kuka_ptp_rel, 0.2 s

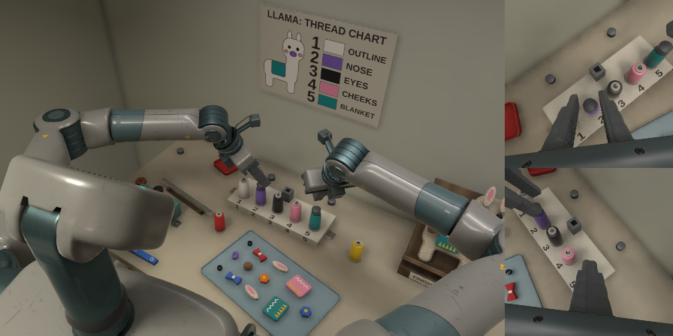R joints 83 44 -83 113 -113 71 41, 669 -148 141, 43 25 -87, 50 -86 0, 0. L joints 86 28 -89 97 -107 62 28, 711 18 118, 36 -35 -87, -71 -71 0, 33. Torso joints 681. Base. Camera -134 -248 921, 71 25 -65, 32 -95 -1

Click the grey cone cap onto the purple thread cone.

L: PTP_REL {A1 0.01, A2 -0.01, A3 0.04, A4 -0.08, A5 0.07, A6 0.02, A7 -0.09}
